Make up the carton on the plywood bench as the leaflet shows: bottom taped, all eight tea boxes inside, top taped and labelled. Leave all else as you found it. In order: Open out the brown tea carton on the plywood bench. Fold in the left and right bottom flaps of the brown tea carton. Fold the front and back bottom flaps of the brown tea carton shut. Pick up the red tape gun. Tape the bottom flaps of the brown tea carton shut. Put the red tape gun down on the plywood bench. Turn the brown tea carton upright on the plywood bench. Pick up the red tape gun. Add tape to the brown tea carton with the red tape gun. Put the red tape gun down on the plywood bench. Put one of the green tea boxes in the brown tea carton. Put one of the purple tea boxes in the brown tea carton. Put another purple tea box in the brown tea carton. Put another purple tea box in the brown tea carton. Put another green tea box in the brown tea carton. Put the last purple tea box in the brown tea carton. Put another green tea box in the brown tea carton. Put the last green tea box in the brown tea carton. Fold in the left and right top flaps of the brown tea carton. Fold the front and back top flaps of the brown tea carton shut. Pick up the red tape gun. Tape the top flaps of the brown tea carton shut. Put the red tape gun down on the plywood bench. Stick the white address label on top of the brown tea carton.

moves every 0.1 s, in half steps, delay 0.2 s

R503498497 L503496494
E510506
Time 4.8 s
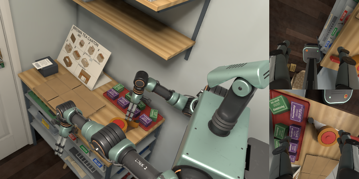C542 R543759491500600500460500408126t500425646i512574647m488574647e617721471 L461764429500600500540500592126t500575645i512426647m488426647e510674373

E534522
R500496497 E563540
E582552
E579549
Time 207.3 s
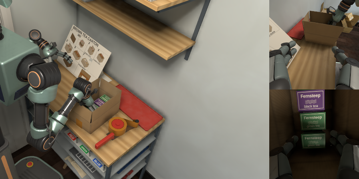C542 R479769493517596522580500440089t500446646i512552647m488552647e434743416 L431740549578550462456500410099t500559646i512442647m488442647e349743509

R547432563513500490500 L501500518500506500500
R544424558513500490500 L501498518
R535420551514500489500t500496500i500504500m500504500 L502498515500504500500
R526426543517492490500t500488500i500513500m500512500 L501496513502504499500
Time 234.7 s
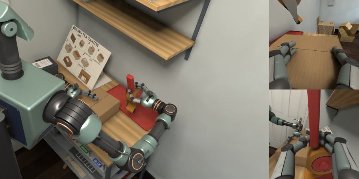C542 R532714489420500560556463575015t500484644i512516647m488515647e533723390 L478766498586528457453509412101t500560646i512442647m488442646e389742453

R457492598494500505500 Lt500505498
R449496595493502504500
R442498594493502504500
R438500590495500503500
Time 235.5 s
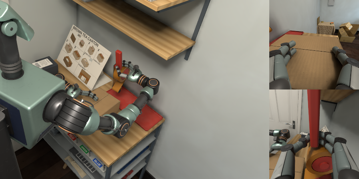C542 R512713532420500560558477578015t500484644i512516647m488515647e516721430 L478766498586528458454508412101t500560645i512442647m488442646e389742453

hold
hold
Lt500504499
R502502499 Lm500502500
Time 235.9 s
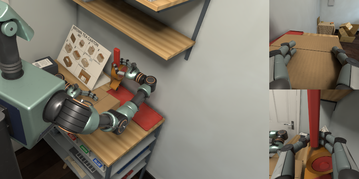C542 R511713535420500560559478578015t500484644i512516647m488515647e514720432 L478766498586528458454508412101t500559645i512442647m488441647e389742453

R505530506499504503500
R508564512498506505500 Lt500503500
R504584507496504506500
R496580497495502507500
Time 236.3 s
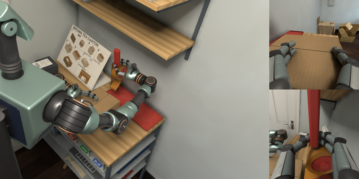C542 R511716535421499561560479577015t500484644i512516647m488515647e514720432 L478766498586528458454508412101t500559645i512442647m488441647e389742453

R489556487486500512500 Lm500502500
R487524482479500515500 Lm500502500
R493504481474500520500t500529485i500473486m500471485
R504498485471498523500 Lt500502500
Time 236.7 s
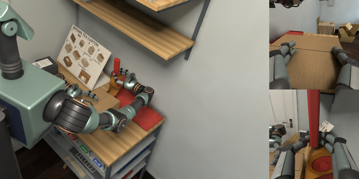C542 R512731536422498563563485577015t500484644i512516647m488515647e513720433 L478766498586528457454508412101t500560645i512442647m488442647e389742453

R504496491471498523500
R499498494471498523500i500475488m500468483
R497498495470500524500
R497498495470500524500i500477488m500465482 Lm500502501
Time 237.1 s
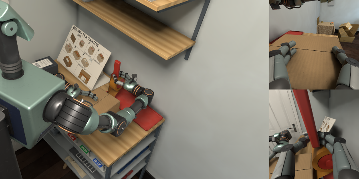C542 R512733533422498563562512577016t500484644i512514646m488519647e513722431 L478766498586528457454508412101t500560646i512442647m488442646e389742453

R494496492476498519500m500466483
R489492487
R484484481 Lt500501499
R481474476495498507500i500478490
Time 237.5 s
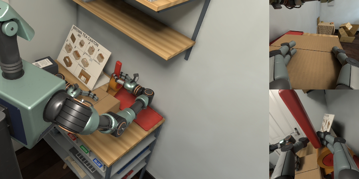C542 R512733533423499563560531574017t500483645i512514645m488523648e513722430 L478766498586528457454508412101t500560646i512442647m488442647e389742453

R482470478496498506500
R486470480
R487476484495498507500 Lt500499501m500501500
R489482487495498507500
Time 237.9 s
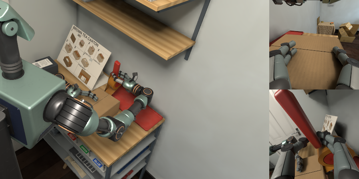C542 R510728530423498563560529574018t500483645i512513645m488524648e512726426 L478766497586528458454509412102t500561645i512442647m488443647e389742452

Lt500498501
Lt500497501
Ri500479491
Lt500497501m500501500
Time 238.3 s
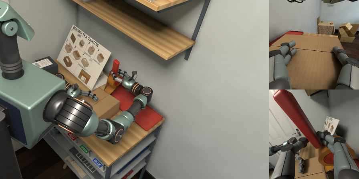C542 R509725529423497563561527575018t500483645i512513645m488524648e511728424 L478766498586528457454508412102t500561645i512442647m488443647e389742453

Lt500497501m500500499
Lt500496501m500499500
R495500494492498506500 Lm500500501
R495498494503498496500 Lm500500501
R498496496514500488500
R504494503519500484500i500480491m500459479 Lt500496500
R506492508522500482500
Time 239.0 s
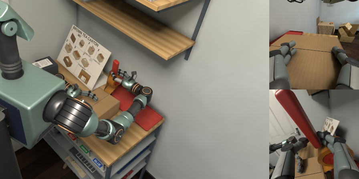C542 R508725528423498563562520576018t500483645i512514645m488523648e511728424 L477766497586528457453508412101t500560646i512442647m488442647e389742453

R509484513522500482500 Lm500501500
R511472517521500483500i500479490m500465481
R513452518519500484500
R513442518517500485500t500531484m500468483 Lt500496501
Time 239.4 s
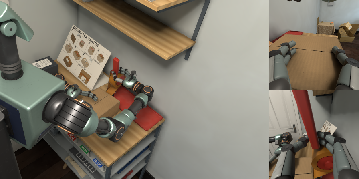C542 R510723530423497563563498577016t500483645i512514645m488517646e512726426 L477766497586528457453508412101t500559645i512442647m488441647e389742453

R508452512513502489500 Lm500501500
R503472505
R501488502504500498500
R500494500
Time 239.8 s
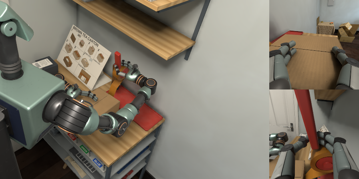C542 R512714533422498563563485576016t500482645i512514645m488517646e515722430 L477766497586528457453508412101t500560645i512442647m488442647e389742453

Lm500502500
hold
hold
R496530504487506502500
R490560507478510504500
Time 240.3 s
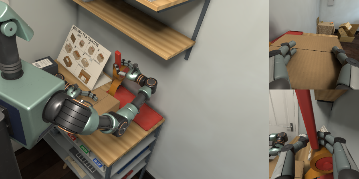C542 R513713534422498563563484576015t500482645i512514645m488517646e515721430 L478766497586528457453508412101t500560645i512442647m488442646e389742453

R486570498482508504500
R486562489488504504500
R489540483488502508500 Lt500495501
R494516483485500514500
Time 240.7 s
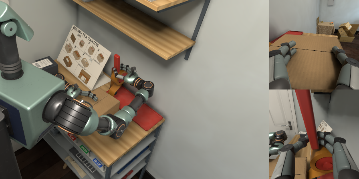C542 R511723534426503567567494574015t500482645i512514645m488516646e512724428 L478766497586528457453508412101t500560645i512442647m488442646e389742453

R501504484480500519500
R504500487477500521500
R507498487474502524500
R507498487476500523500i500481492m500465481 Lm500502501
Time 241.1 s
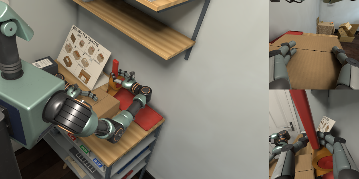C542 R510729532426503567567506574016t500482645i512513645m488518647e511727425 L478766497586528457453508412101t500559645i512442647m488442646e389742453

R504498489483500515500
R499498494488500508500m500464482 Lt500494501
hold
hold
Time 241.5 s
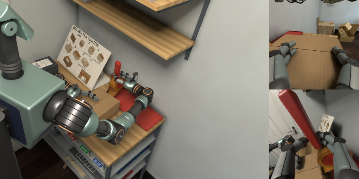C542 R512729530426503567566526571017t500483645i512513645m488522647e512728423 L478766497586528457453508412101t500560645i512442647m488442647e389742453

R497490490
R497482486
R496476484
R495476485
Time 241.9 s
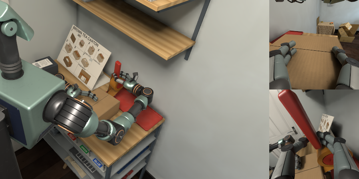C542 R512728529426504568566526570017t500483645i512513645m488522647e512728423 L478766497586528457453508412101t500560646i512442647m488442647e389742453

R493474486494498505500 Lt500493501m500502500
R492478488496498504500
R494486492
hold
